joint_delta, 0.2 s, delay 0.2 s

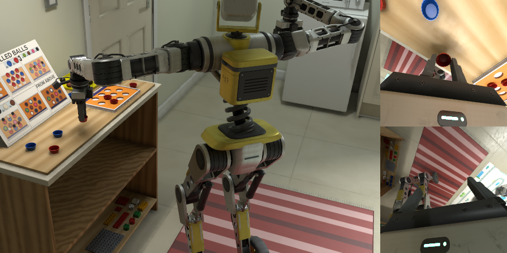R joints 46 101 -25 124 -71 103 -150, 278 -395 244, 0 0 -100, 0 -100 0, 110. L joints 79 117 -93 112 -90 76 -114, 213 542 78, 0 0 -100, 94 -33 0, 35. Torso joints 380. Base. Camera -1310 759 851, 80 -35 -48, -38 -92 4

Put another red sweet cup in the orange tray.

R500499502499501503500500 L491349547499486537652497 T499 B500500500
